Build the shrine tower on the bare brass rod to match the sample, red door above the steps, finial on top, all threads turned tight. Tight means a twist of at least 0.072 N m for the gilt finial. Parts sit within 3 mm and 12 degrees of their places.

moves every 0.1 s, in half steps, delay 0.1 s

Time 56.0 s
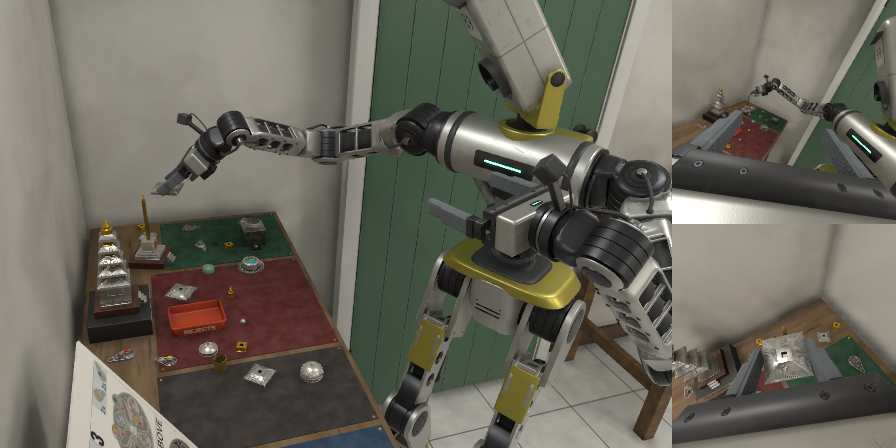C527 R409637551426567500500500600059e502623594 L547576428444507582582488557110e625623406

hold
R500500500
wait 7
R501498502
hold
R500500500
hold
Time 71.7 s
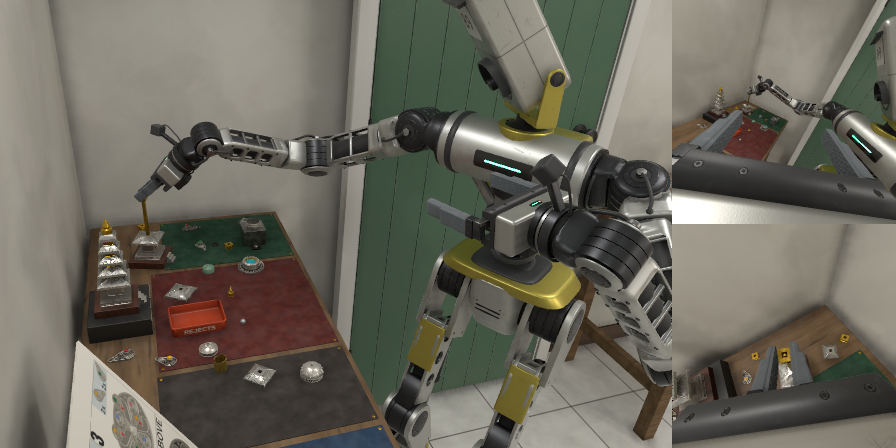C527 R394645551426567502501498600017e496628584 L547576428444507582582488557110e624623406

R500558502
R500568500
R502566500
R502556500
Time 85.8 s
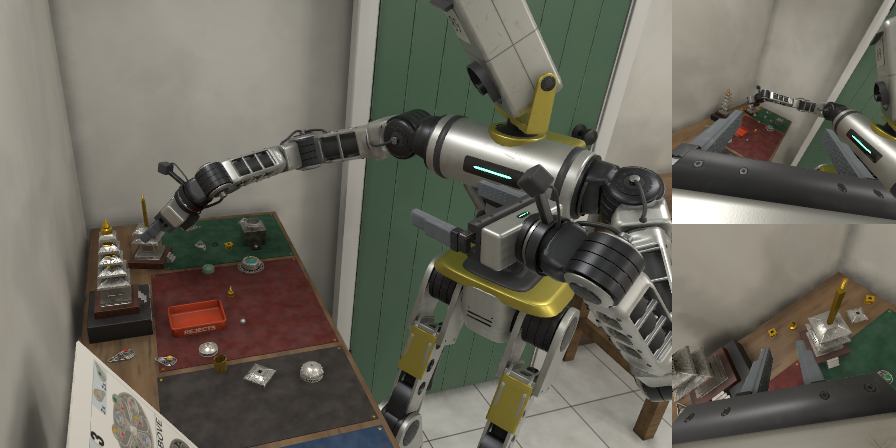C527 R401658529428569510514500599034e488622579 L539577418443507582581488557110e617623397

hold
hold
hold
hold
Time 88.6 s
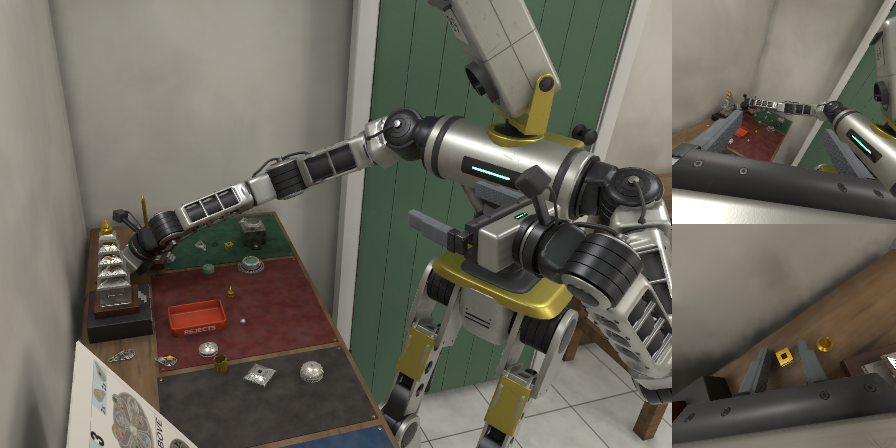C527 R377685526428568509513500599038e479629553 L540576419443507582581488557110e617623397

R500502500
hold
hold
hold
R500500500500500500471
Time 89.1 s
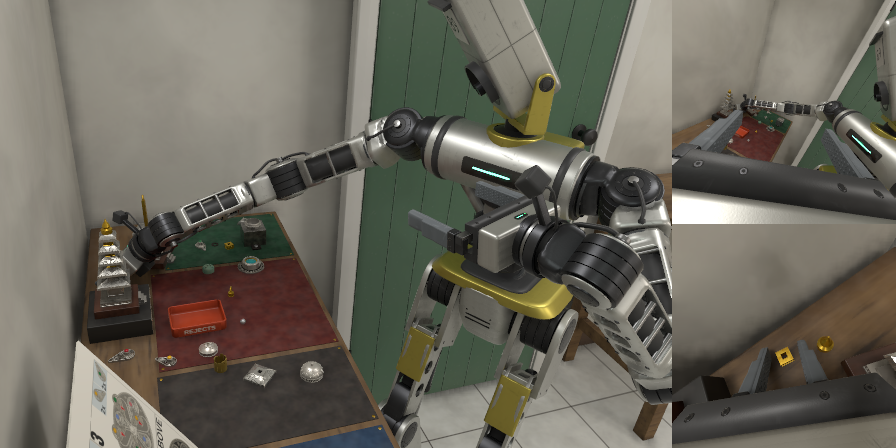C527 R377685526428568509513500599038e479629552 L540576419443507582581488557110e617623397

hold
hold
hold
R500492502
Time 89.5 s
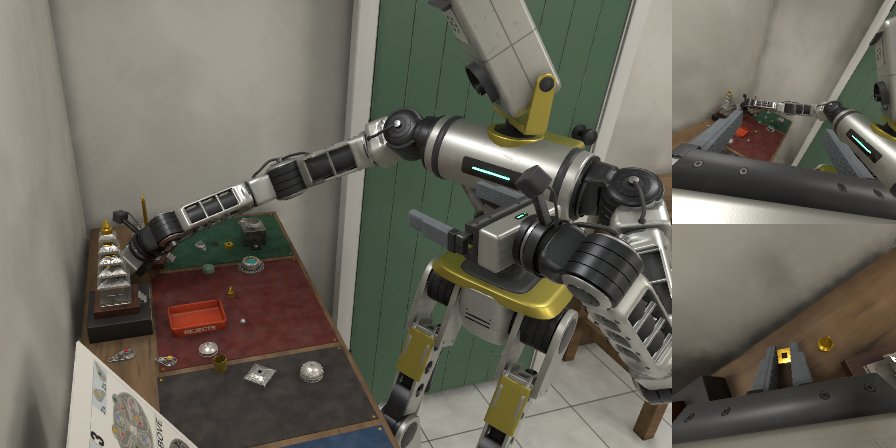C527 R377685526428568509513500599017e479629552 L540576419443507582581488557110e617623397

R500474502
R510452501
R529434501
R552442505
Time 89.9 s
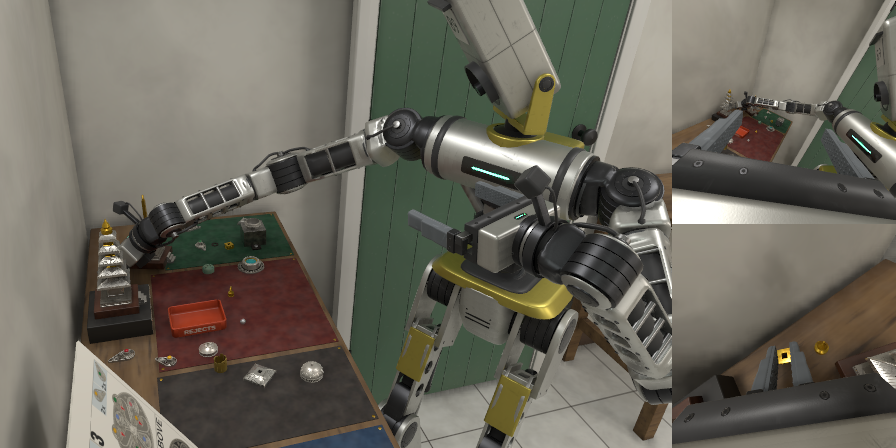C527 R380676526427568510513500599017e479625560 L540576419443507582581488557110e617623397

R577468507
R580492504
R561500503
R536502503
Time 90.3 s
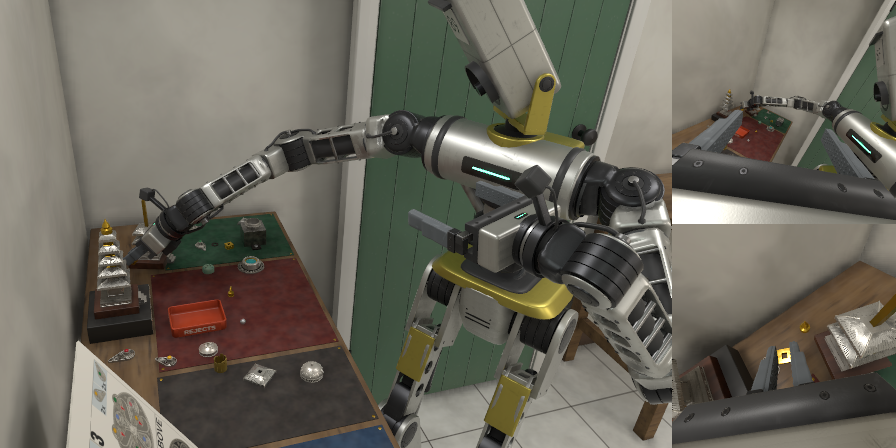C527 R396671527427568509513500599017e483617574 L540576419443507582581488557110e617623397

R514500502
R502500499
hold
hold
hold
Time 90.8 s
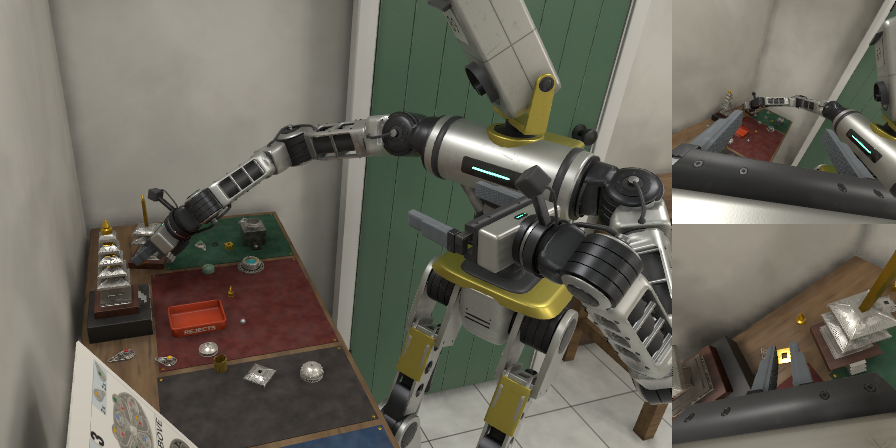C527 R397671527428568510513500599017e483616575 L540576419443507582581488557110e617623397

R502498499
R503496497
R503492495500498500500e505508503
R504488493500496500500e509514504
R507486496500496500500e511514507
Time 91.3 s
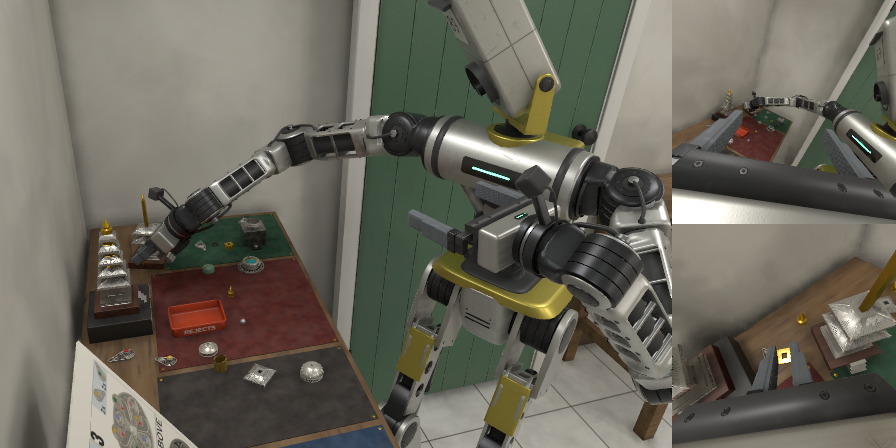C527 R398670526428568509512500599017e484618575 L540576419443507582581488557110e617623397

R507478498500496500500e511514507
R506474500500494500500e512514509
R507472504500494500500e515514512
R508468510500496500500e515514512
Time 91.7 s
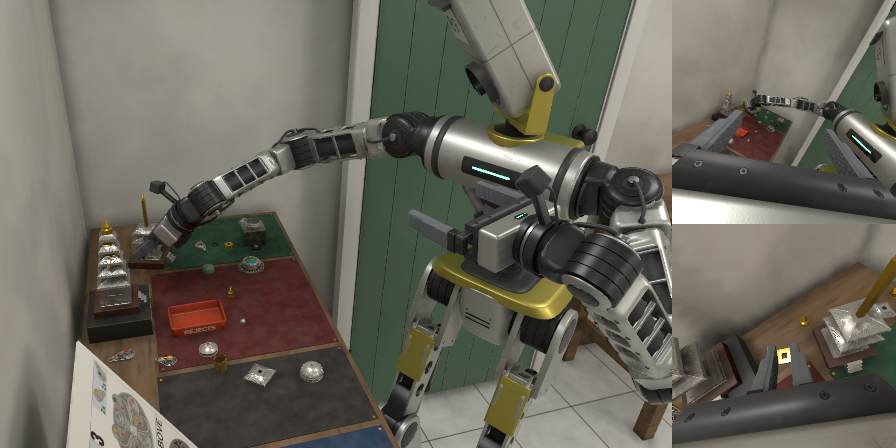C527 R400665526427568506508500600017e487621578 L540576419443507582581488557110e617623397

R508464518500496500500e519514515
R506462524500494500500e522512520
R507460531e522508520
R506458534502496500500e522508520
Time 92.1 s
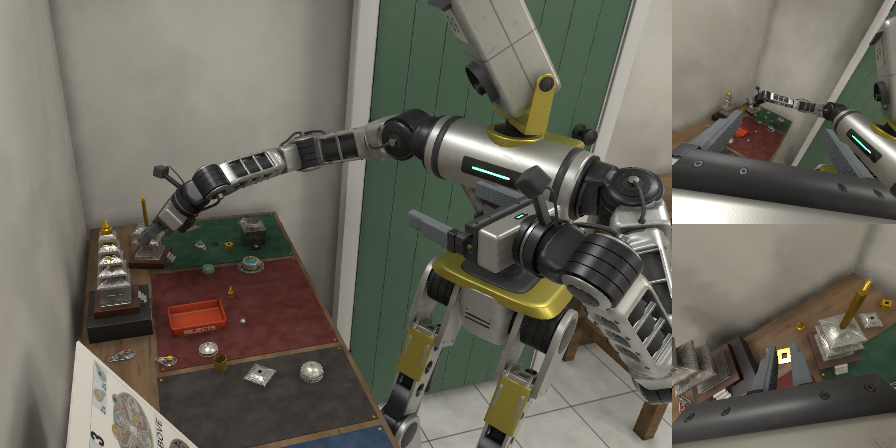C527 R401657530427568503504500600017e491623582 L540576419443507582581488557110e617623397

R507456539e522506520
R508458541500498500500e522504520
R507458543500498500500
R507460543500498500500
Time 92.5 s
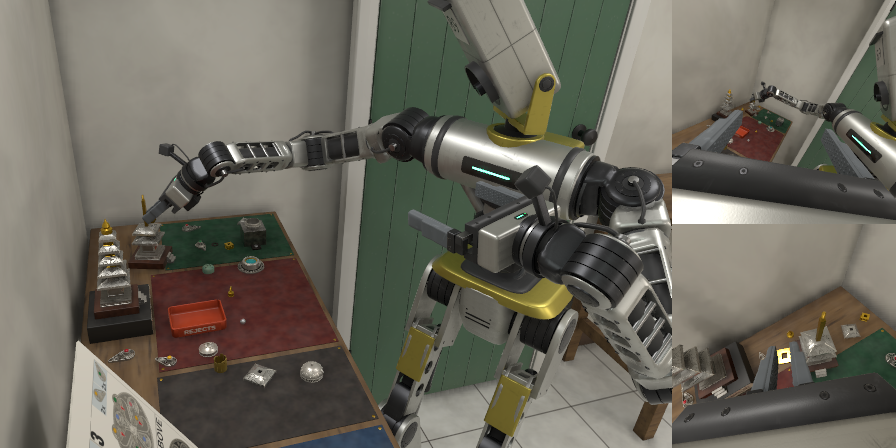C527 R403647539427568501501500600017e496624586 L540576419443507582581488557110e617623397

R507464539500498500500
R507468537e514496516
R506472533e511494513
R506478524500498500500e508498508
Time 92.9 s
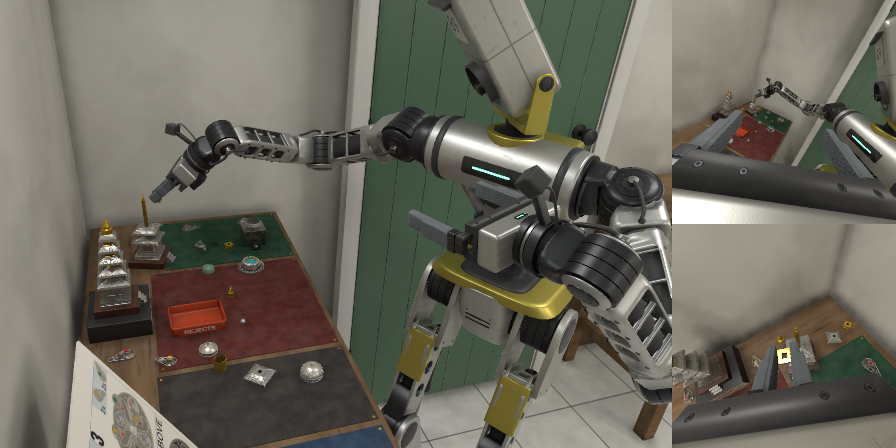C527 R405640548427568500500500600017e500624590 L540577419443507582581488557110e617623397

R504486516e507498506
R502494509
hold
hold
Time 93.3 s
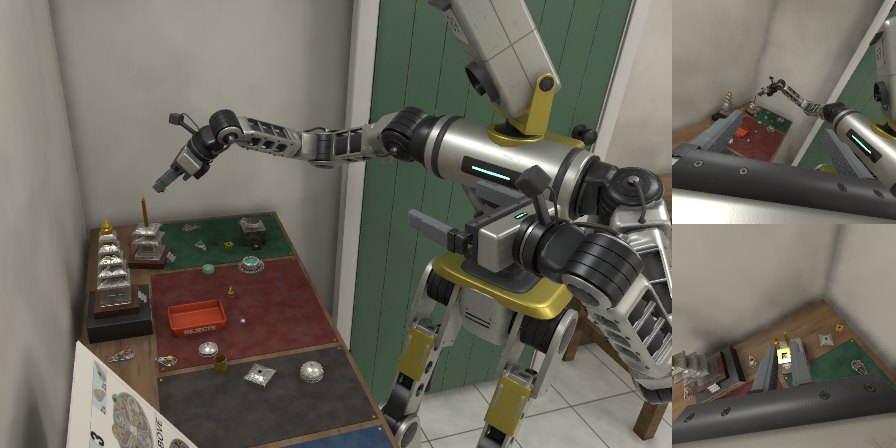C527 R405637551427568499499500600017e501624590 L540576419443507582581488557110e617623397

hold
R500498500
hold
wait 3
R488502499500502500500
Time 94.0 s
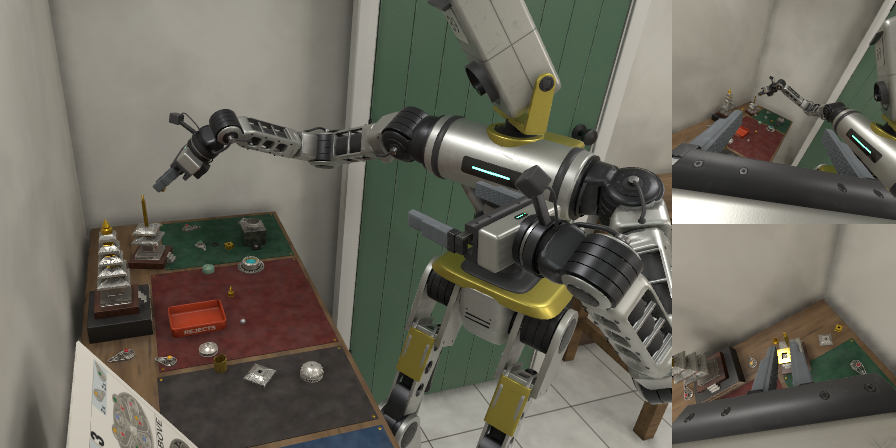C527 R405637551427568499499500600017e501624590 L540576419443507582581488557110e617623397

R475504500500502498500
R460508502503502497500
R452508502502504499500
R460508502500504498500
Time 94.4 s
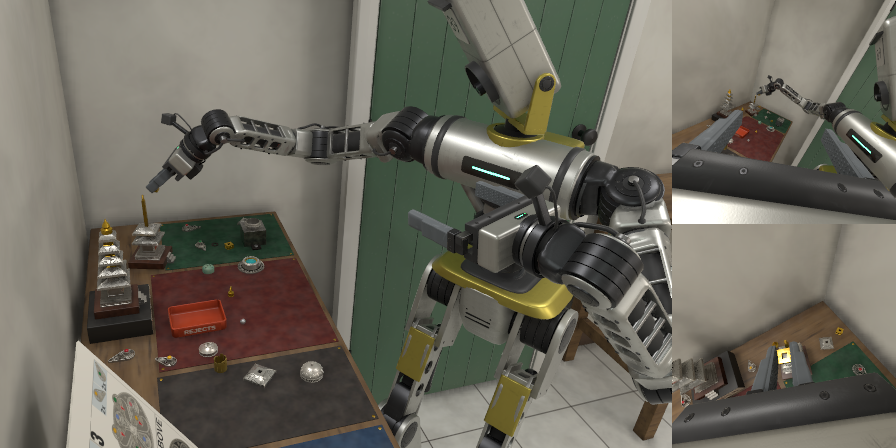C527 R399638551428569502501499600017e495619588 L540576419443507582581488557110e617623397

R475508502
R489510501
R498510501
R500514500
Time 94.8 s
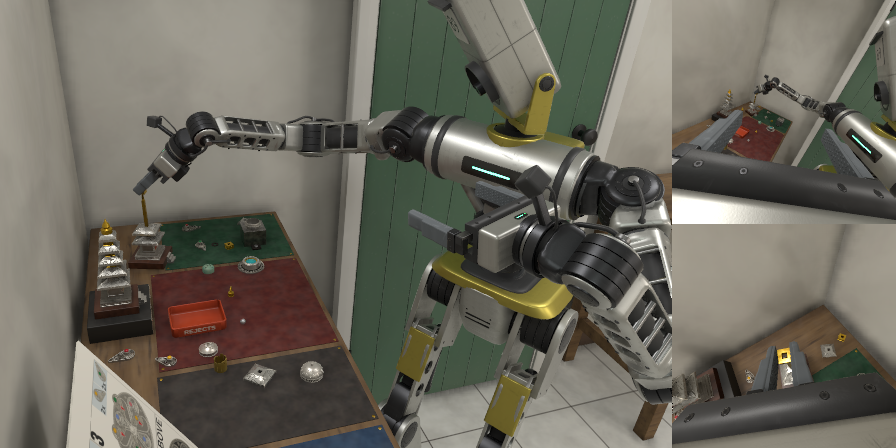C527 R394640551429570503502499600017e493617588 L540576419443507582581488557110e617623397

R500516500
R500518500
R500520500
R500526500
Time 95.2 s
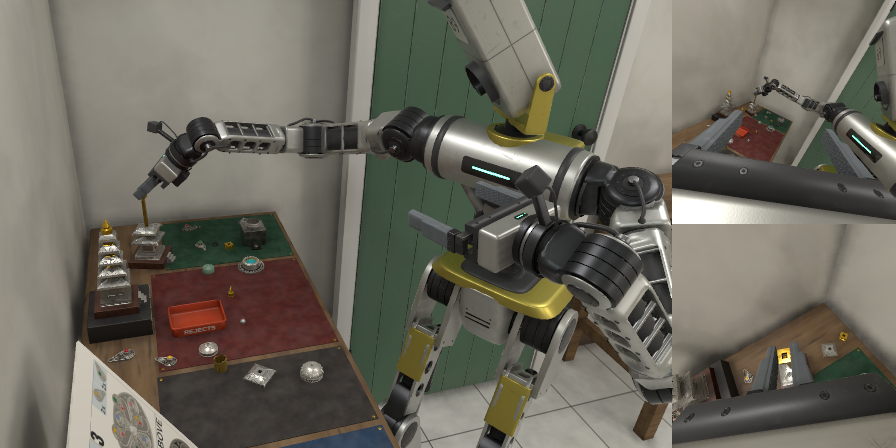C527 R394644551429570503502499600017e494618587 L540576419443507582581488557110e617623397

R502534500
R502544500
R502558500500502498500
R500566502
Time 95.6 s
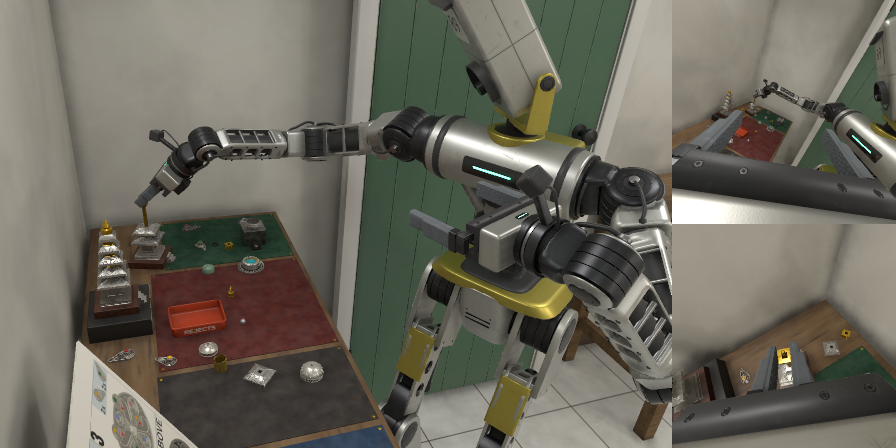C527 R394650551428570503502499600017e495621587 L540576419443507582581488557110e617623397

R500544500500500500500
R502528500e504504501
R500520500e501500502
R500512500
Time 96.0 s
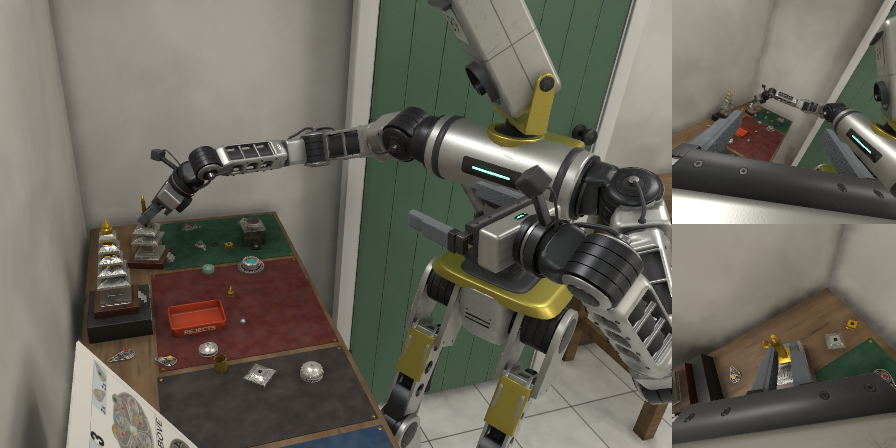C527 R394660551428570503503499600017e495622587 L540576419443507582581488557110e617623397

R500506500
hold
hold
hold
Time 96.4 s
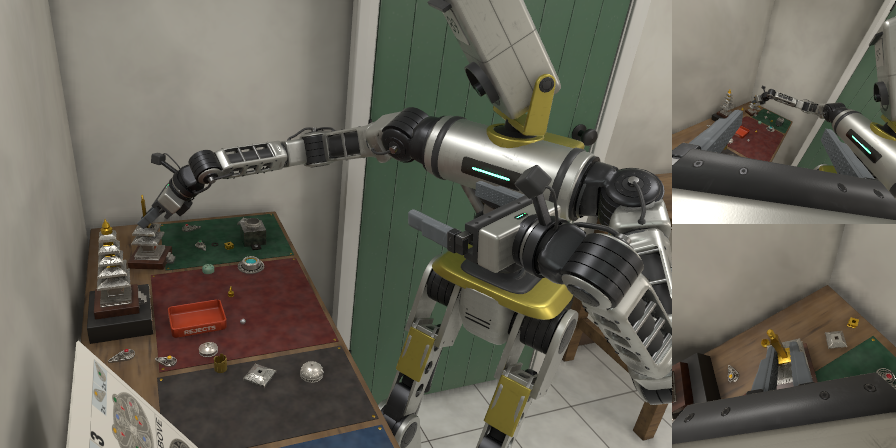C527 R394661551429570503503499600017e495622587 L540576419443507582581488557110e617623397

R500500500500500500517
hold
hold
hold
R508496500
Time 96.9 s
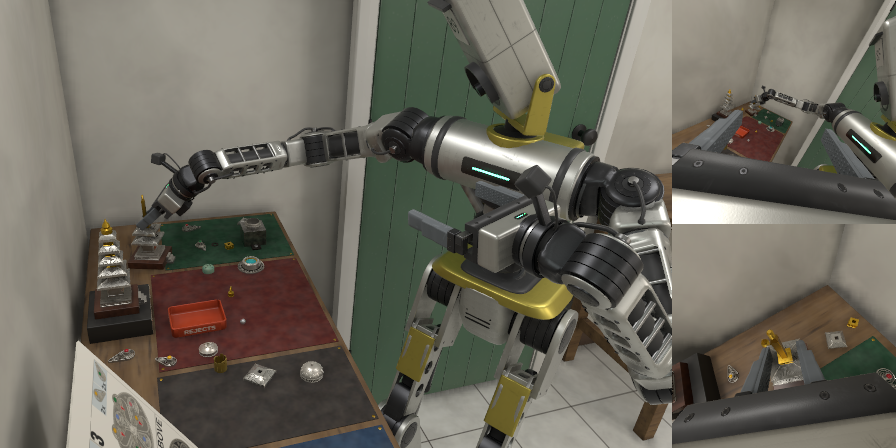C527 R394661551429570503503499600034e495622587 L540576419443507582581488557110e617623397

R520486501
R541474494500498500526
R563464487500496500500
R572472467500488500500
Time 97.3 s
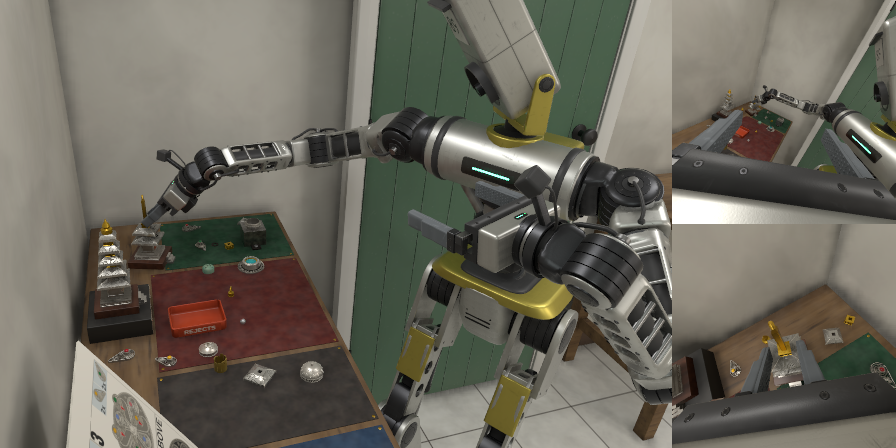C527 R401657550428570502502499600057e501625591 L540576419443507582581488557110e617623397

R570494437500476500500
R567510416500470502500e523510508
R565514409498468501500e517506506
R565516409498466500500e510504502
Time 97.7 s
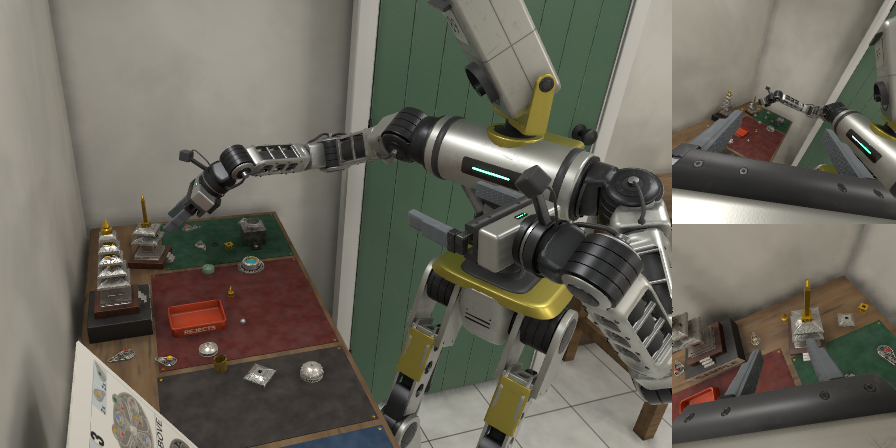C527 R416656536428569489484499599060e507628593 L540576419443507582581488557110e617623397

R565516409498466500500e504504501
R567516410498466501500e500500500
R567516410498466501500
R567516410498468500500
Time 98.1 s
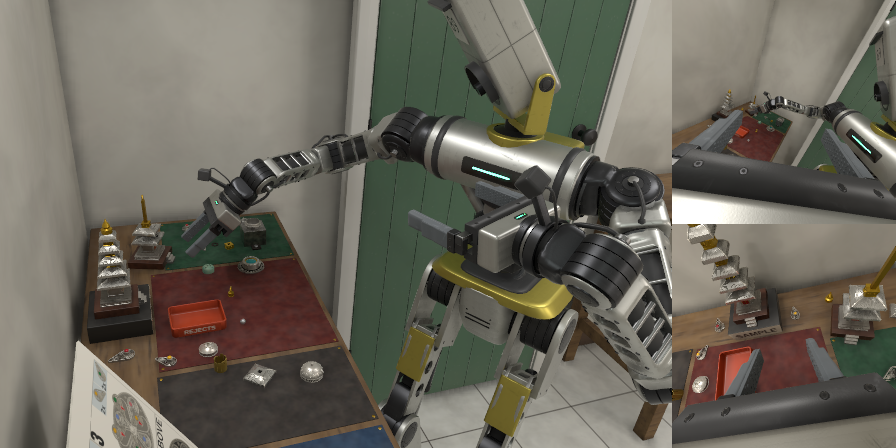C527 R431659516433568471459500591060e507628593 L540576419443507582581488557110e617623397

R567514410500468500500
R567514410500466502500e475496485
R568516412498466501500e472498480
R568516412498466500500
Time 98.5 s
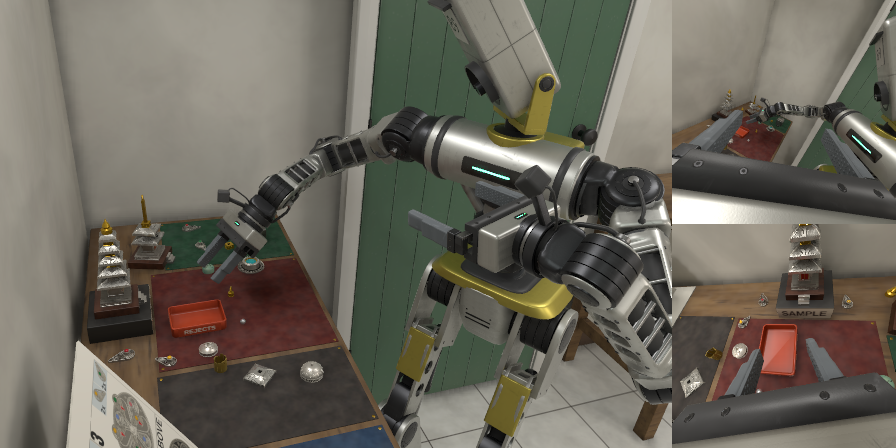C527 R448663494443567453436499577060e502628589 L540576419443507582581488557110e617623397

R566514412498466500500
R566514412498466501500
R570514413498466501500
R568514414498468500500
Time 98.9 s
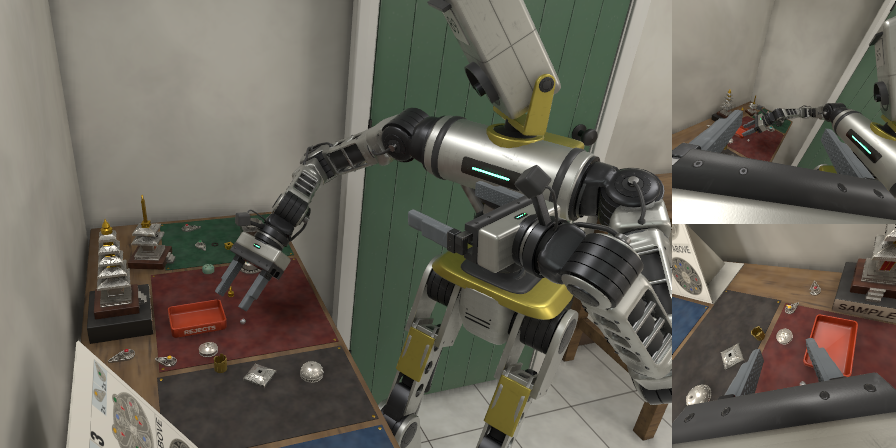C527 R461666477455567441420500560060e497635579 L540576419443507582581488557110e617623397

R565514417498468500500
R552512433498474500500
R537508454498482500500
R521504474500490500500
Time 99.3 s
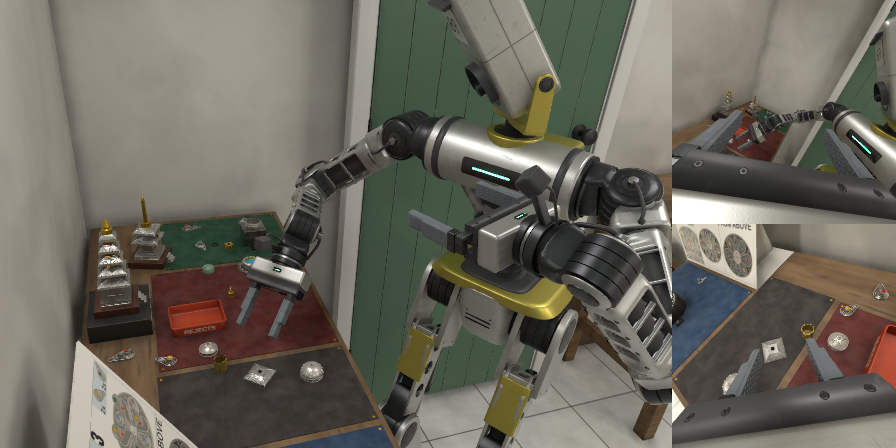C527 R474669461468566432410500543060e496642569 L540576419443507582581488557110e617623397

R509502488500494500500
R503502495
hold
hold
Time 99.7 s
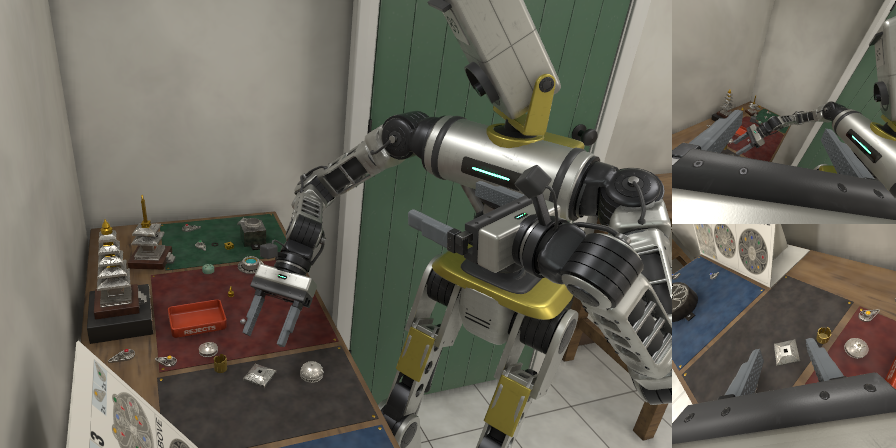C527 R476669458471566431408500539060e496643568 L540576419443507582581488557110e617623397

R500500500
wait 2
R498510493
R496520484
R492534475
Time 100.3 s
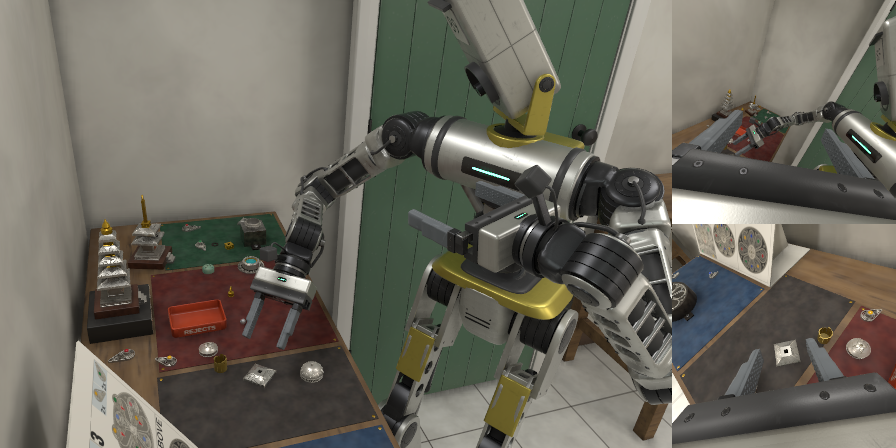C527 R475672457471566431408500539060e497644566 L540576419443507582581488557110e617623397

R491544471
R493546478
R499544489500498500500
R499534498e504502499
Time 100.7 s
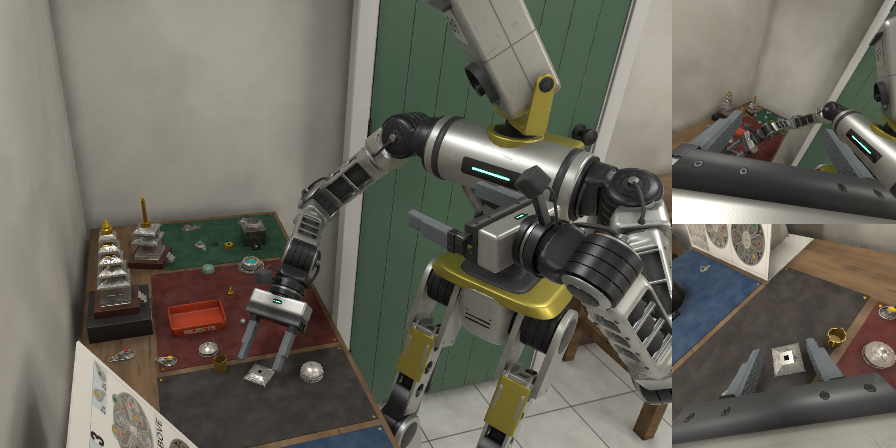C527 R474682452471566431408500538060e499649562 L540576419443507582581488557110e617623397

R500522500
R500512500
hold
R500502500
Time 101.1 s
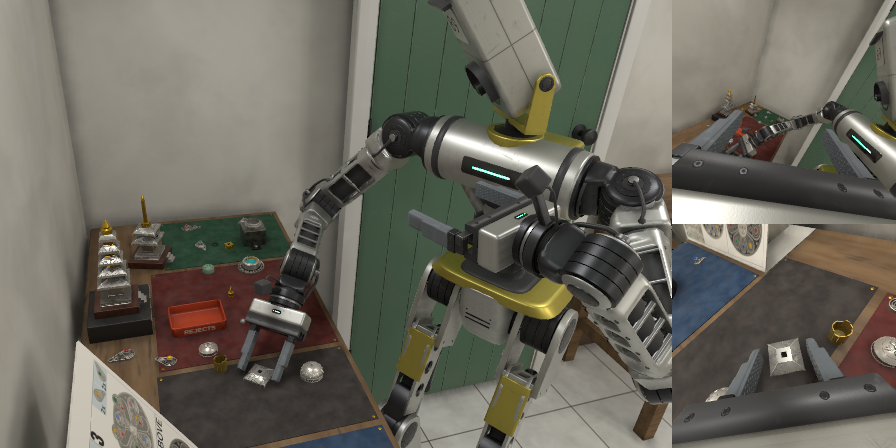C527 R474685452471566431408500538060e500649562 L540576419443507582581488557110e617623397

hold
hold
hold
R500500500500500500474
hold
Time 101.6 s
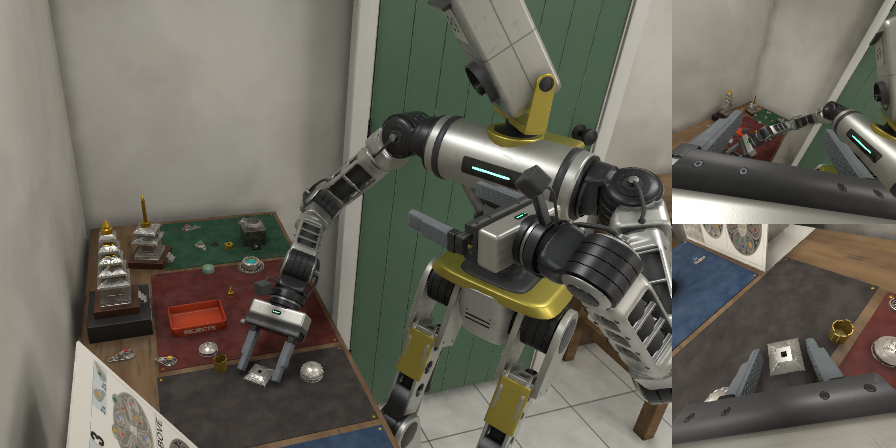C527 R474685452471566431408500538046e500649562 L540576419443507582581488557110e617623397

hold
hold
R500490500
R500474500
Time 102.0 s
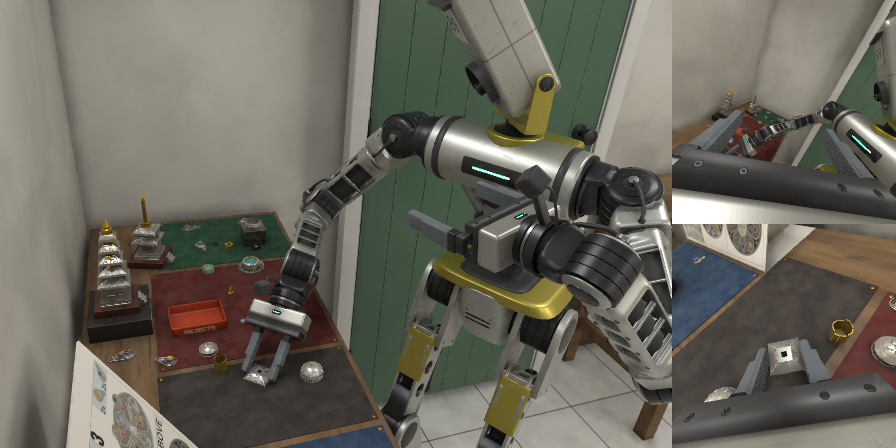C527 R474684452471566431408500538043e499649562 L540576419443507582581488557110e617623397

R495454505500502500500
R488434515500506500500
R475430535500512500500
R456444559500520500500
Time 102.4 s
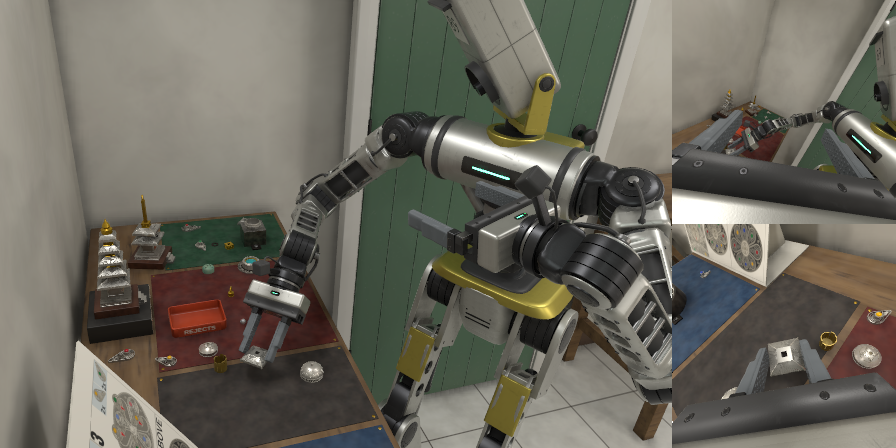C527 R471671456468566432410500543043e496644565 L540576419443507582581488557110e617623397

R443462576500526500500
R439470584500530500500e497452559
R439472584500530500500
R439472584500530500500
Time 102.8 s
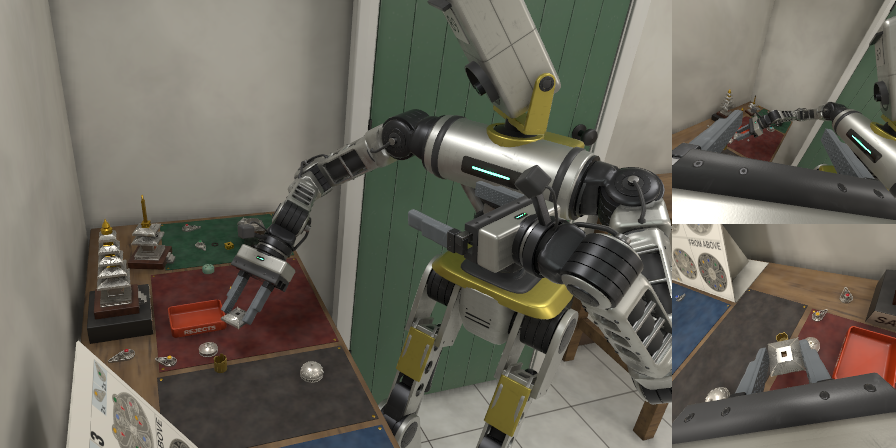C527 R458663474455566440421500561043e495634578 L540576419443507582581488557110e617623397

R439472585500530500500
R439472585502530500500
R437472585502530500500
R436472587500530500500
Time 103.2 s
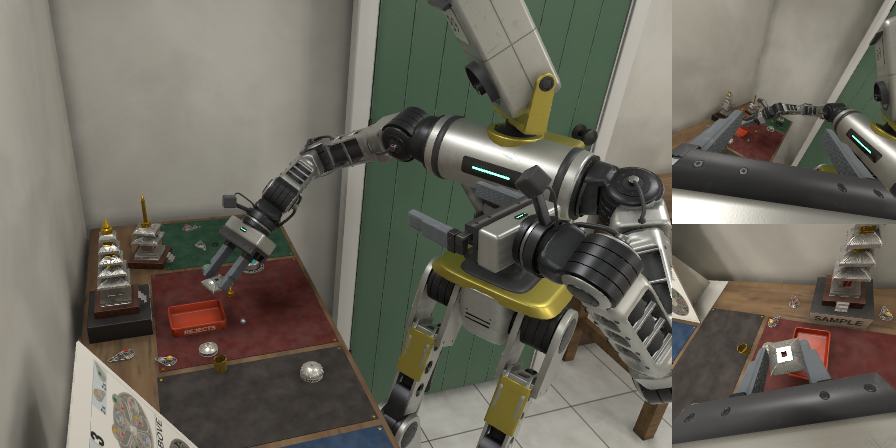C527 R443656495441566453438500578043e499626587 L540576419443507582581488557110e617623397

R438474589500530500500
R438474589502532500500
R438474587502532500500e519502515
R440474588500530500500e515500512
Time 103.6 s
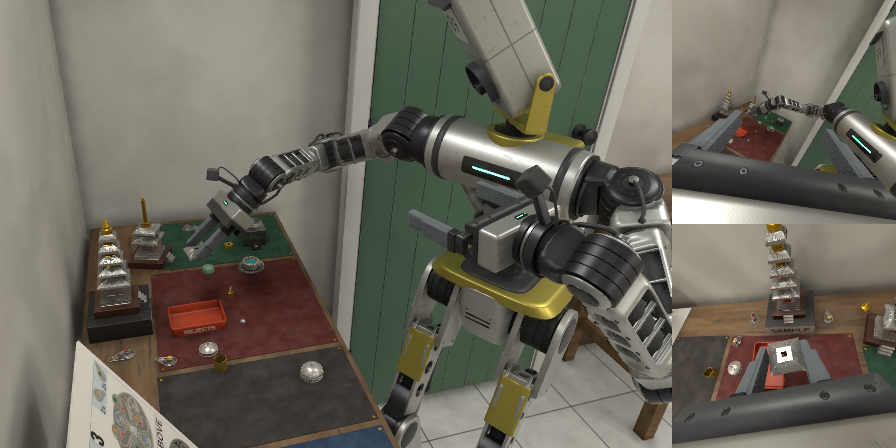C527 R431651511433566466455500589043e504626592 L540576419443507582581488557110e617623397

R440474588500530500500e511502507
R440472588502530500500e503500503
R440472588502530500500e500498502
R442472588500530502500e494494499
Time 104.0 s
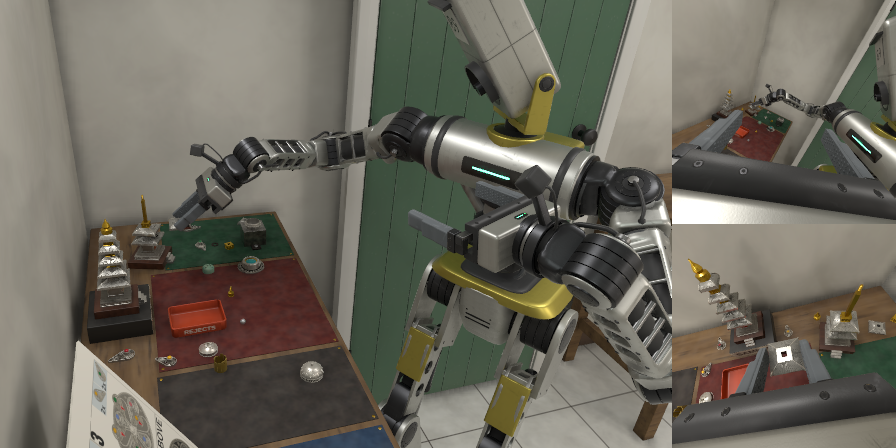C527 R418645531427566482476500597043e505626593 L540576419443507582581488557110e617623397

R445472585500530502500
R449474580502528500500
R456478565502522500500
R470484544500516500500
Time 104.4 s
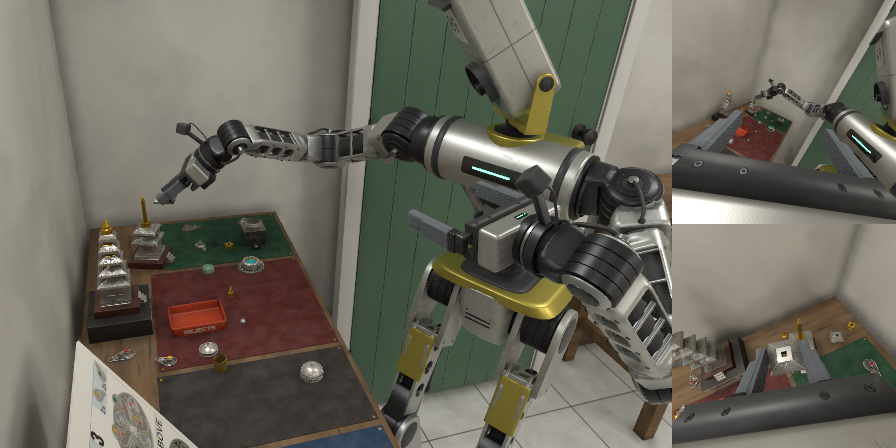C527 R407639548425566497496500600043e503624592 L540576419443507582581488557110e617623397

R483490525500510500500
R493494513
R497498505
hold
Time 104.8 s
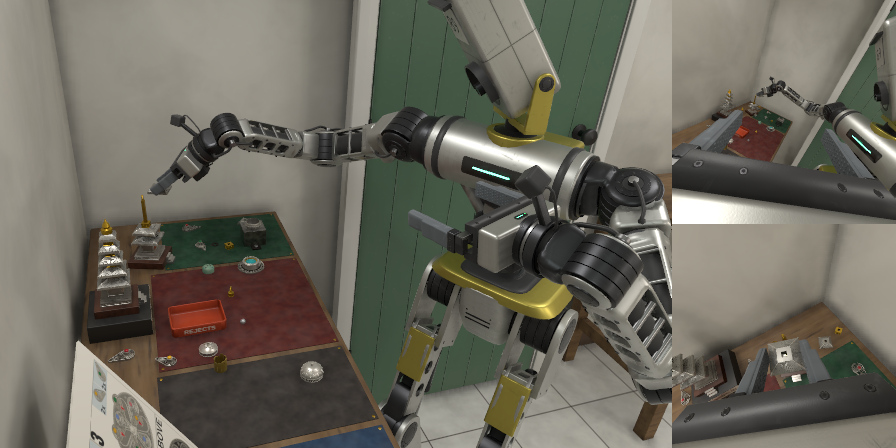C527 R404638552425566500500500600043e502624592 L540576419443507582581488557110e617623397

hold
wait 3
R490502499
R478504498500500498500
R464504497
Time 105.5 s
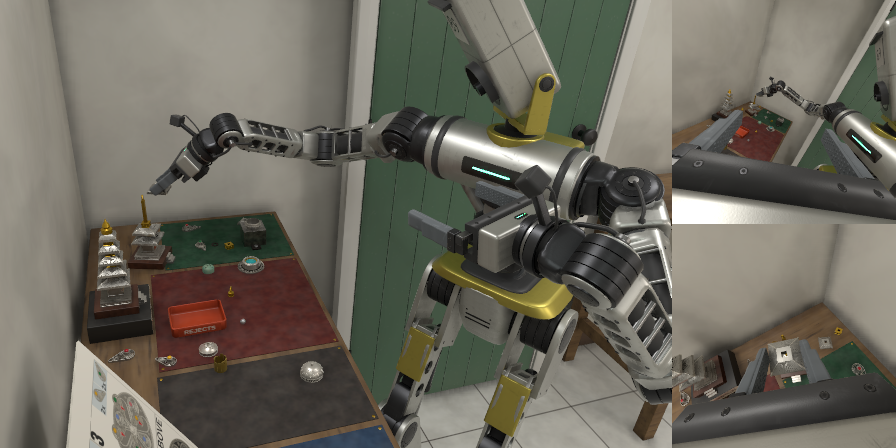C527 R403638551425566500500500600043e500622591 L540576419443507582581488557110e617623397

R457504497500500498500
R465506499501500496500
R478506498
R490508499
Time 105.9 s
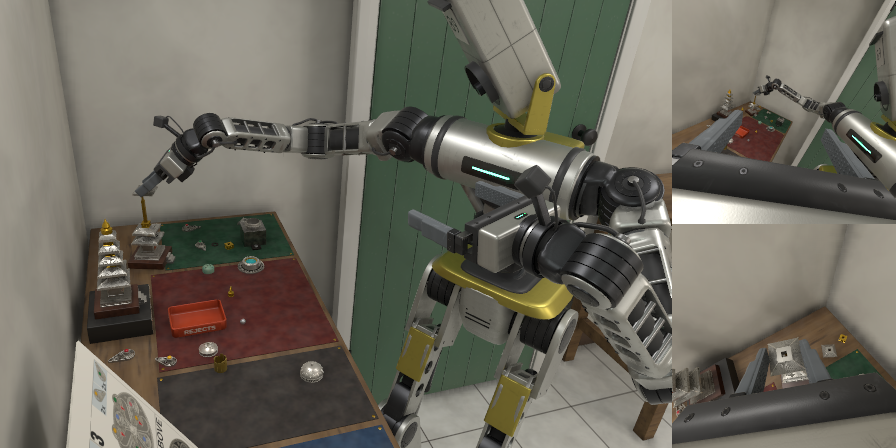C527 R395639551427568501500499600043e494617589 L540576419443507582581488557110e617623397

R496510499
R500514502
R500516500
R500518500
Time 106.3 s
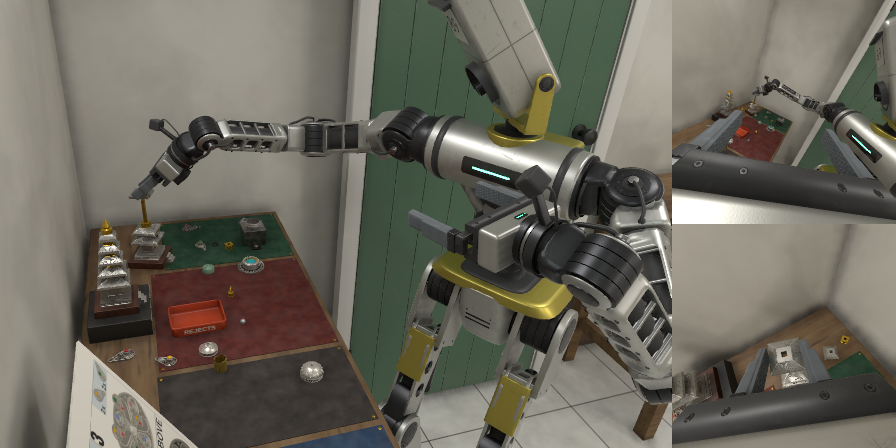C527 R394642551427568501500499600043e495617589 L540576419443507582581488557110e617623397

R502520500
R502530500e505502503
R502542500
R500548500
